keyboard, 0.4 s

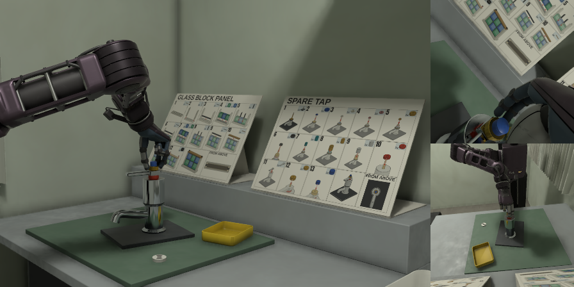R -161 203 1282, 0 100 -1, 61 1 79, 29, tips 12 18 104, 19 61 105, 5 60 105, -8 34 51, -18 33 46. Camera 1202, 0 11 99, 100 -1 0

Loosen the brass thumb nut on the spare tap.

> f1 w1 e43 x1 thumb 0 2 0 index 0 -3 0 middle 0 -3 0 ring 0 0 4 little 0 0 2
